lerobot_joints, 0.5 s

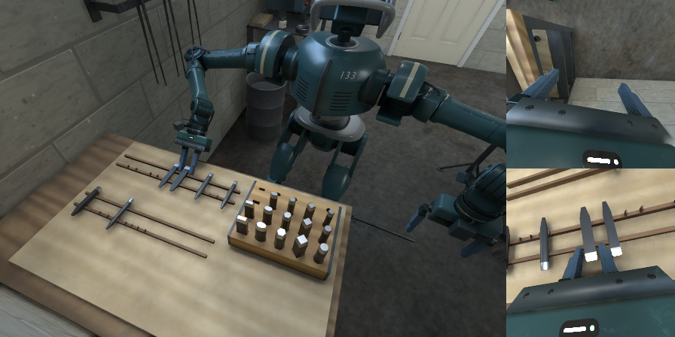R joints 42 76 -55 126 -137 51 48, 482 -296 30, 69 13 -71, 19 -98 0, 30. L joints 76 83 -64 109 93 -102 27, 379 420 114, 0 0 -100, 0 100 0, 110. Torso joints 288. Base. Camera 852 190 664, -58 -35 -74, -53 85 1
{"right_j1.pos": 41.8, "right_j2.pos": 76.4, "right_j3.pos": -55.3, "right_j4.pos": 125.5, "right_j5.pos": -137.4, "right_j6.pos": 51.2, "right_j7.pos": 47.9, "right_grip.pos": 27, "left_j1.pos": 76.3, "left_j2.pos": 82.7, "left_j3.pos": -64.1, "left_j4.pos": 109.5, "left_j5.pos": 92.5, "left_j6.pos": -102.1, "left_j7.pos": 26.7, "left_grip.pos": 100, "t1.pos": 288.1, "forward.pos": 0.0, "left.pos": 0.0, "turn_left.pos": 0.0}

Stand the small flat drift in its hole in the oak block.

{"right_j1.pos": 42.0, "right_j2.pos": 76.5, "right_j3.pos": -55.1, "right_j4.pos": 125.6, "right_j5.pos": -137.1, "right_j6.pos": 51.4, "right_j7.pos": 47.7, "right_grip.pos": 0, "left_j1.pos": 76.3, "left_j2.pos": 82.6, "left_j3.pos": -64.1, "left_j4.pos": 109.5, "left_j5.pos": 92.5, "left_j6.pos": -102.2, "left_j7.pos": 26.7, "left_grip.pos": 100, "t1.pos": 288.0, "forward.pos": 0.0, "left.pos": -0.3, "turn_left.pos": 0.0}
